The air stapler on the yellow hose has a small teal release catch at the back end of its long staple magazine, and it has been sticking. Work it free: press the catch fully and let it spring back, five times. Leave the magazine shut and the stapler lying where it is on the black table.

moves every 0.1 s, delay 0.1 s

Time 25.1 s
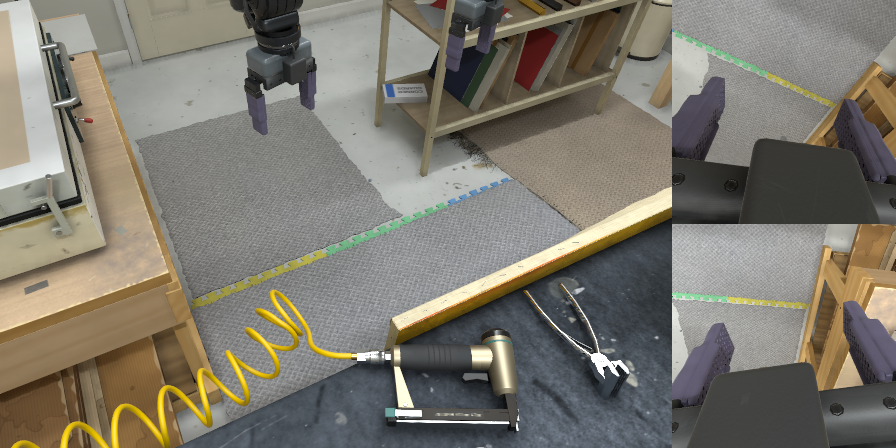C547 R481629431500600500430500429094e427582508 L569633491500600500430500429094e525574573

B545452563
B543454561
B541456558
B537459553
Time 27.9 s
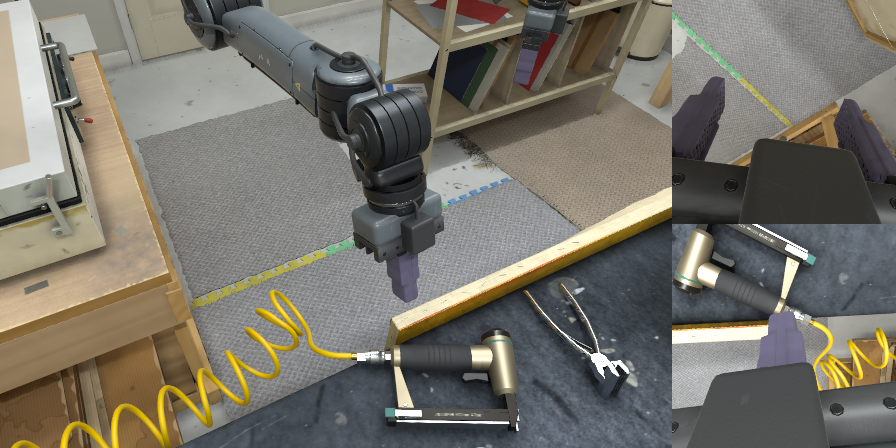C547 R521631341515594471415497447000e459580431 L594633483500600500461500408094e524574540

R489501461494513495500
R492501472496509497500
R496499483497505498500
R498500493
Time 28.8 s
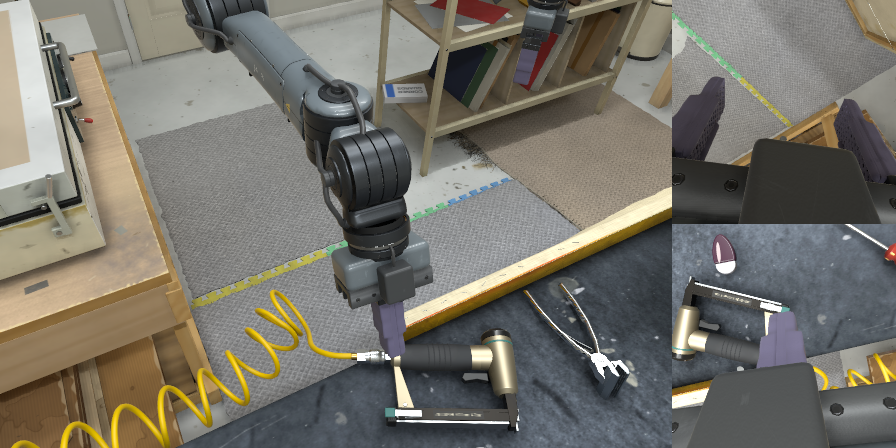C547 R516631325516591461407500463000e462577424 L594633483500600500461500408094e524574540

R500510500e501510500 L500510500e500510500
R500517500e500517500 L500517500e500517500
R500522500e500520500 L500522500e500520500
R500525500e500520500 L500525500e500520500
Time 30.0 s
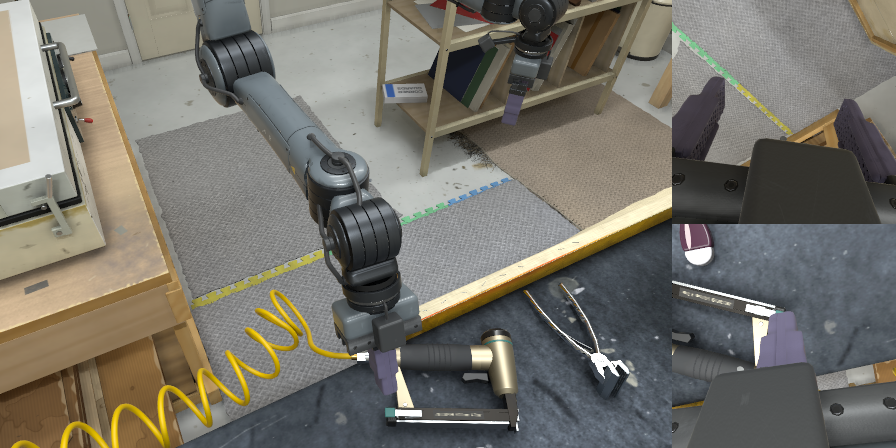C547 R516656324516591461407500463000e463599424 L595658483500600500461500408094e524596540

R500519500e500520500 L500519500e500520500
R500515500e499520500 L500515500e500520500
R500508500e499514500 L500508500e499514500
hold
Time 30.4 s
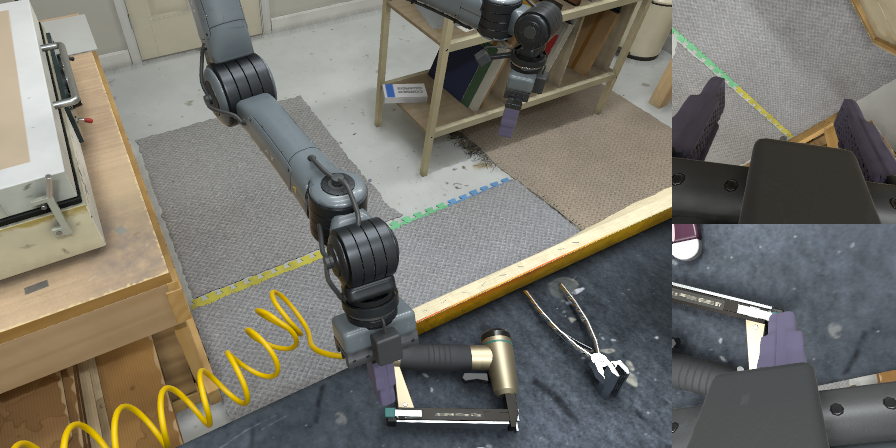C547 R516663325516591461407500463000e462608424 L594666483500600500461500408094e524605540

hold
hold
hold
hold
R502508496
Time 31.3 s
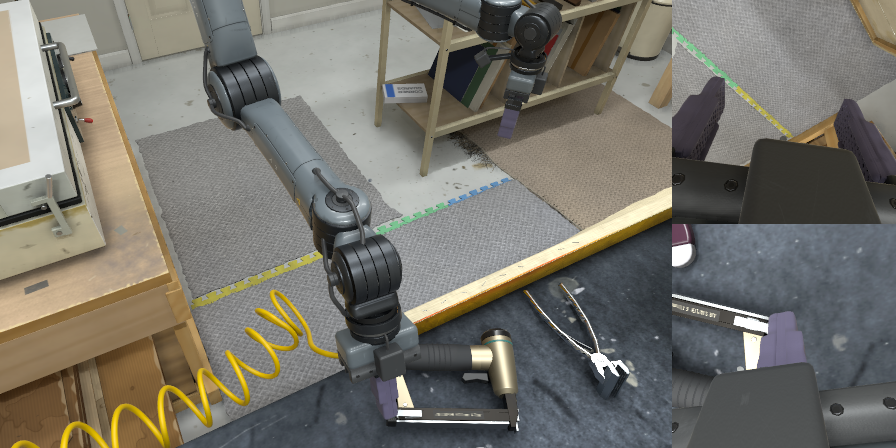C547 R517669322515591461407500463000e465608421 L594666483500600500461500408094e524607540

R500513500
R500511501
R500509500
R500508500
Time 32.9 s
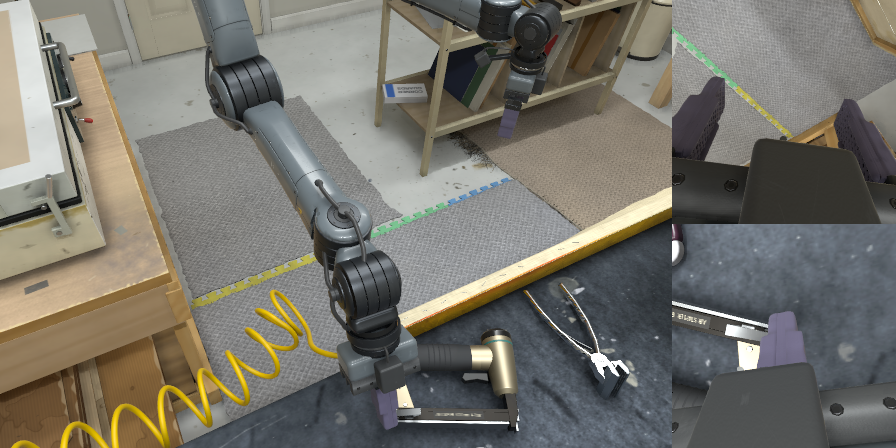C547 R518674321516591461407500463000e466607420 L594666483500600500461500408094e524607540

R500500500
R500494500
R500493499
R500495499
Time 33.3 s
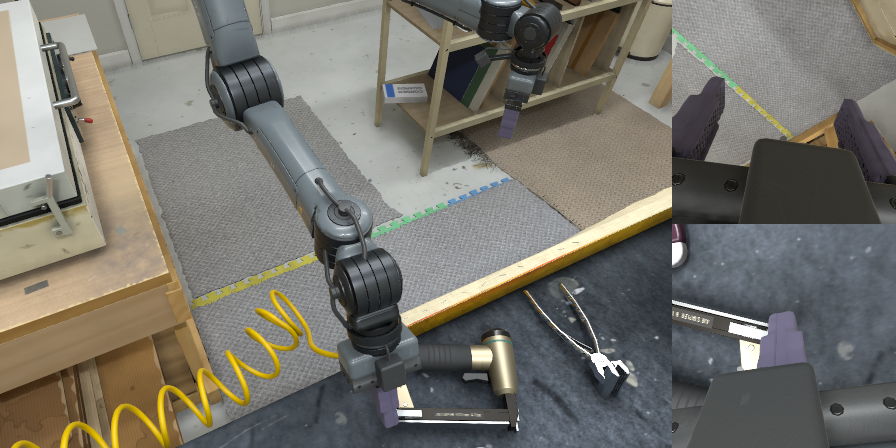C547 R518672321516591461407500463000e465608420 L595666483500600500461500408094e524607540

R500501500
R500508501
R500510501
R500508500
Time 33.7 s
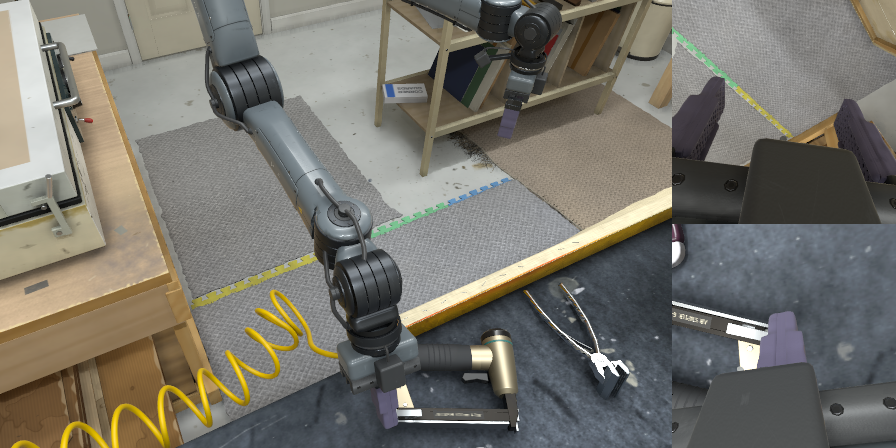C547 R518674321516591461407500463000e465608420 L594666483500600500461500408094e524607540

R500508500
R500506500
R500500500
R501494500
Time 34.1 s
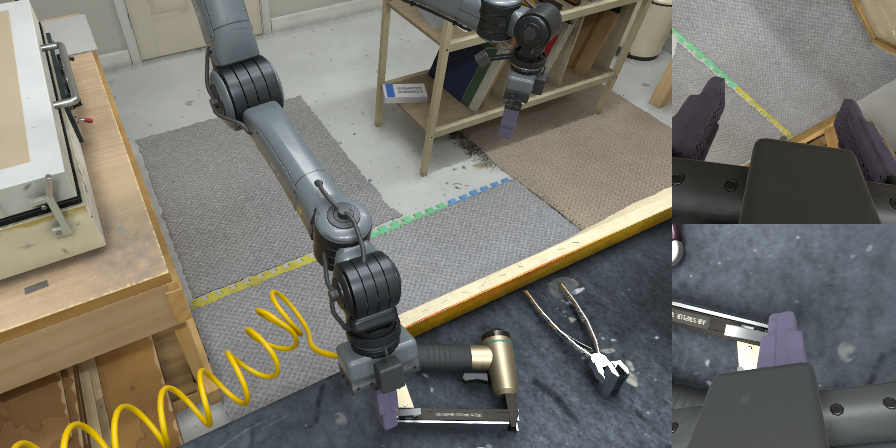C547 R518674321516591461407500463000e466607420 L594666483500600500461500408094e524606540

R501493500
R500495499
R500501499
R500507500
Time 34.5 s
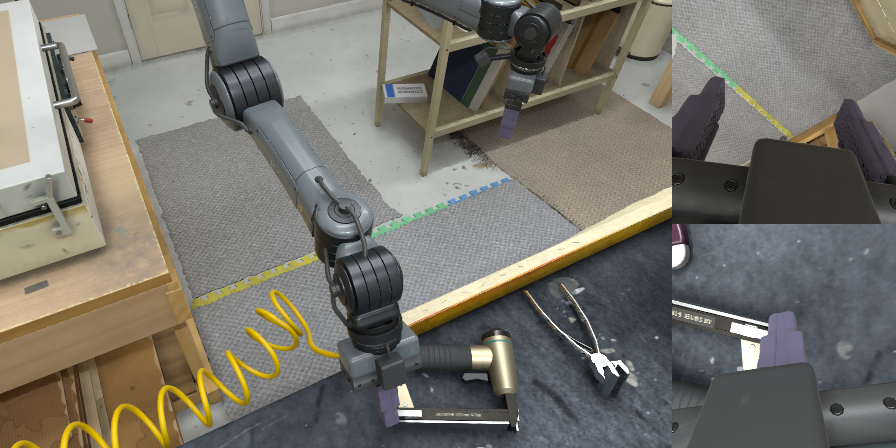C547 R518672321516591461407500463000e465608420 L594666483500600500461500408094e524607540

R499510501
R499509501
R499508501
hold
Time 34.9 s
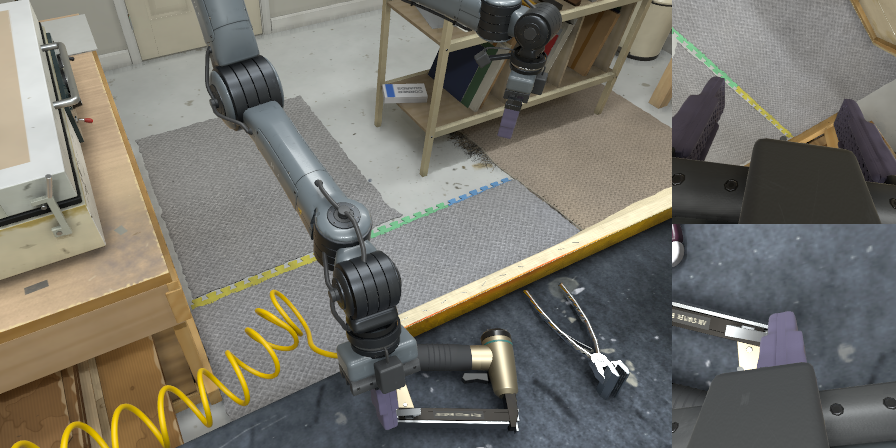C547 R518674321516590460407500463000e466607420 L594666483500600500461500408094e524606540

R500501500
R500494500
R500492500
R500495500
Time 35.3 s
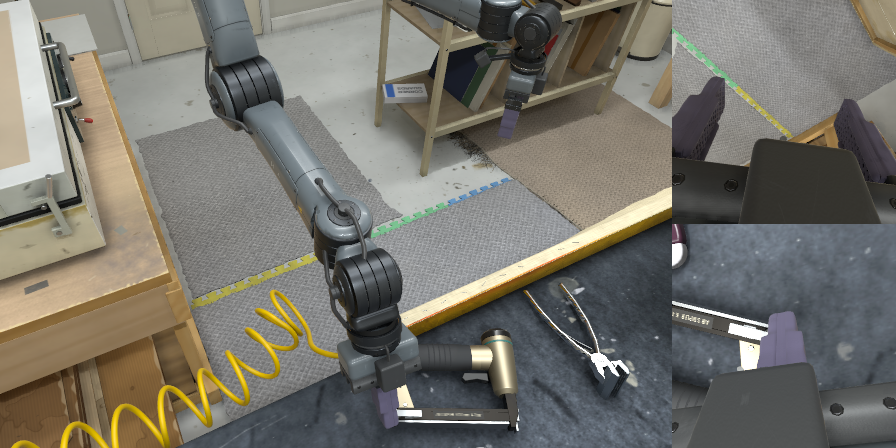C547 R518672321516591461407500463000e465608420 L595666483500600500461500408094e524607540

R500501500
R500508500
R500510500
R500509500
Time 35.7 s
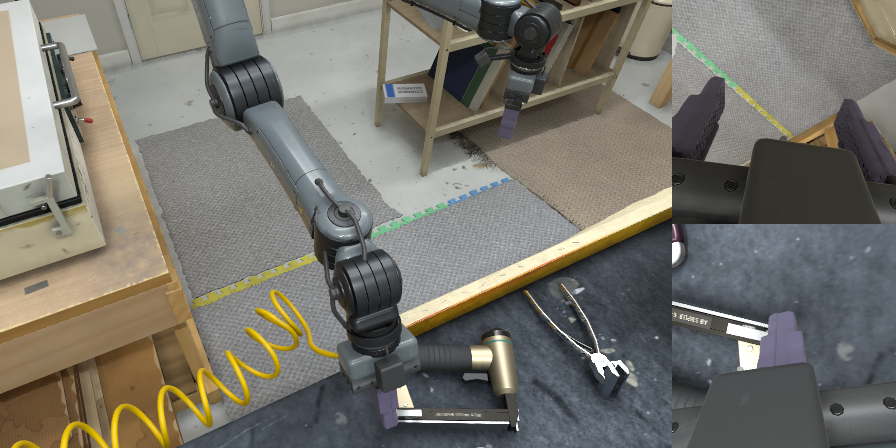C547 R518673321515591461407500463000e465608420 L594666483500600500461500408094e524607540

R500508500
R500506500
R500497500
R501489500
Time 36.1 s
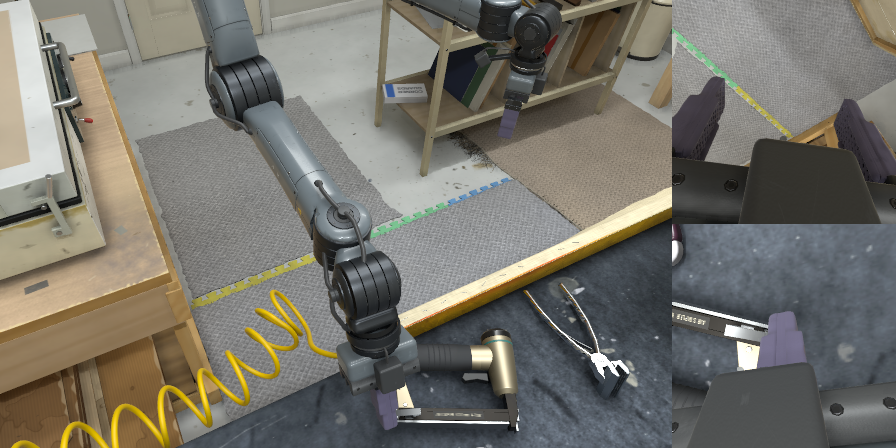C547 R518674321516591461407500463000e466607420 L594666483500600500461500408094e524606540

R501490500
hold
hold
hold
R499490500500500500540
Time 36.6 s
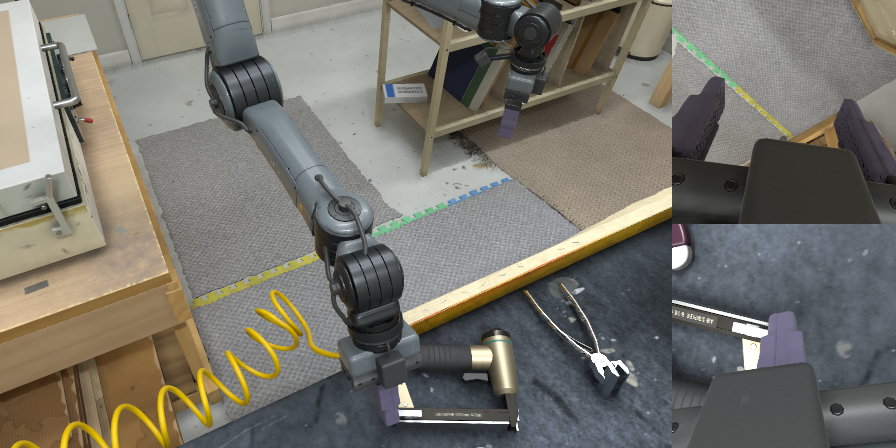C547 R518671321516591461407500463000e465608421 L594666483500600500461500408094e524607540

R499479501500500500540
R498466505500500500540
R496456510500500500540
R495455513500501500540
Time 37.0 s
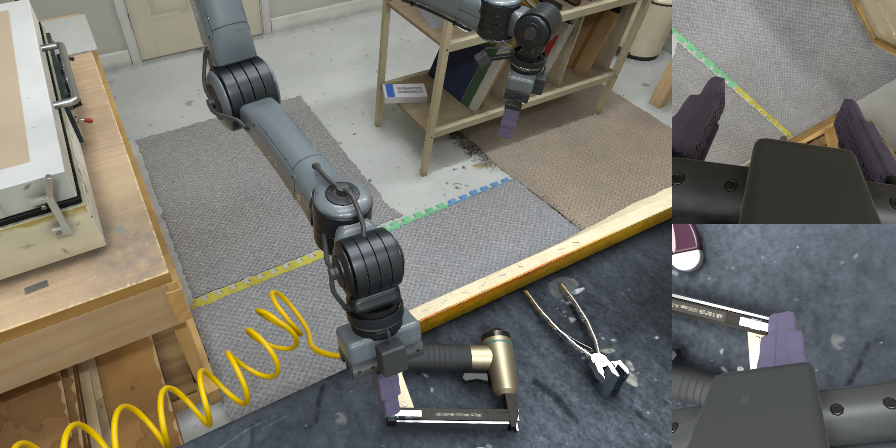C547 R517662322516591461407500463003e463609422 L595666483500600500461500408094e524607540

R495460513501500500540
R496471510501500500540
R497483507500500500540
R499493504500500500533
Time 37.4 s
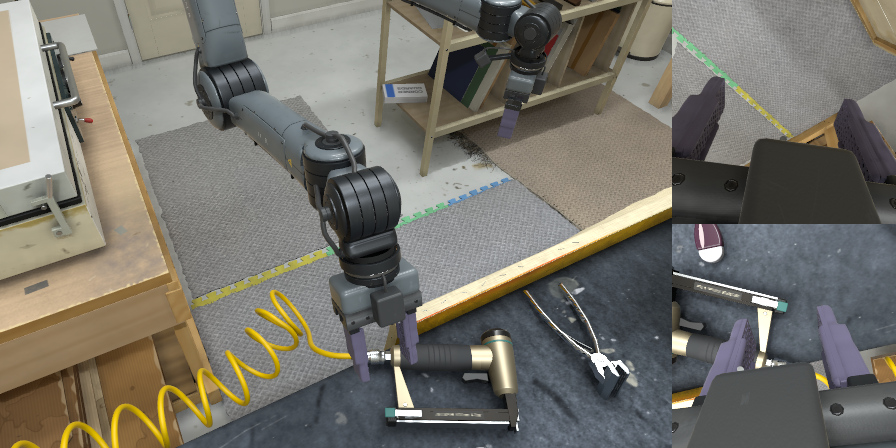C547 R515644327516591461407500463061e459610424 L594666483500600500461500408094e524607540

hold
hold
hold
R499500500
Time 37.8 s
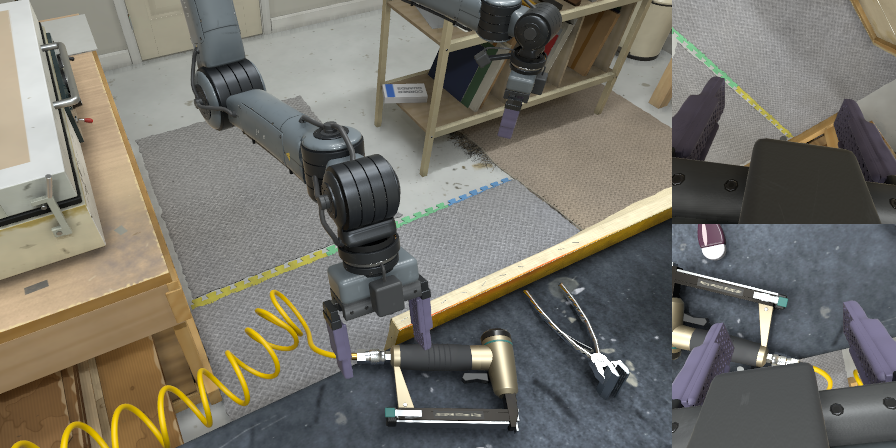C547 R515642328516591461407500463094e458610424 L594666483500600500461500408094e524607540

hold
R500500500
hold
hold
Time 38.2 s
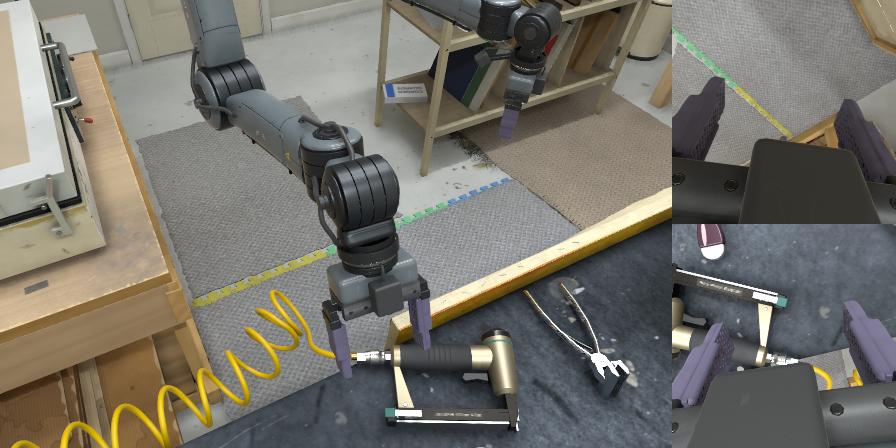C547 R515642328516591461407500463094e458610424 L594666483500600500461500408094e524607540

hold
hold
hold
hold
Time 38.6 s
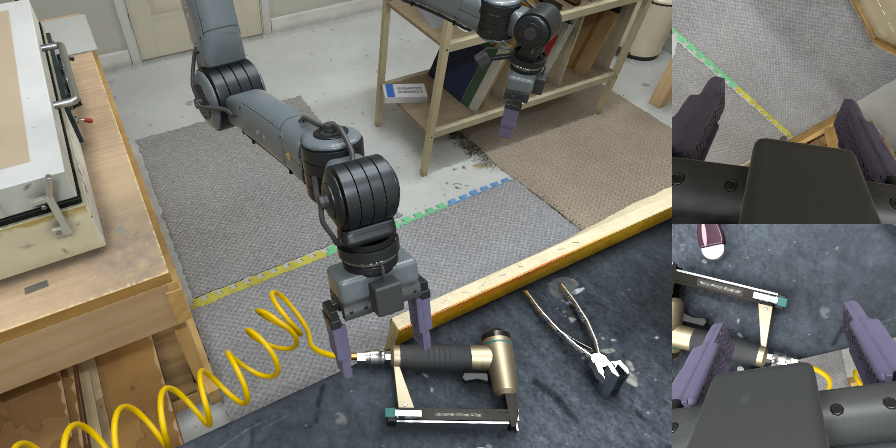C547 R515642328516591461407500463094e458610424 L594666483500600500461500408094e524607540

done
